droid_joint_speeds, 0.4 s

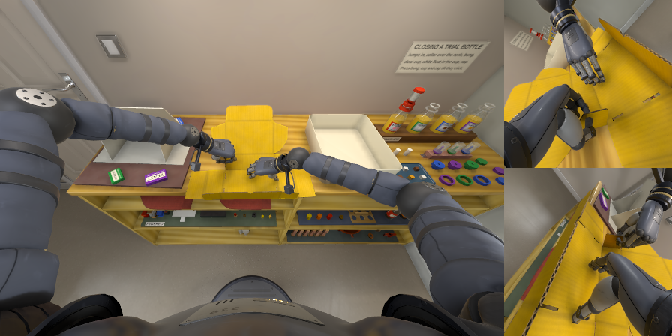R joints 56 33 -80 89 69 -40 -35, 548 -48 854, 28 -2 -96, 15 99 3, 96, tips 11 -11 123, 18 102 125, 4 101 125, -13 103 122, -28 101 104. L joints 98 27 -137 82 -26 17 95, 597 105 901, 27 3 -96, -11 99 0, 0, tips 17 -33 107, 20 -47 107, 7 -45 63, -10 -43 56, -22 -41 51. Torso joints 756. Base. Head 0 52. Camera 119 0 1462, 62 0 -78, 0 -100 0

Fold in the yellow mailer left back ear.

[0.00, 0.00, 0.00, 0.00, 0.01, 0.00, -0.01, 0.02, 0.000, 0.000, 0.000, 0.000, 0.000, 0.000, 0.000, 0.000, 0.000, 0.000, 0.000, 0.000, 0.000, 0.000, 0.000, 0.03, 0.05, -0.07, 0.23, -0.05, -0.20, -0.01, 1.00, -0.001, -0.009, -0.004, 0.003, 0.009, -0.010, 0.000, 0.000, 0.000, 0.000, 0.000, 0.000, 0.000, 0.000, 0.000, 0.000, 0.000, 0.000, 0.000, 0.00, 0.00]
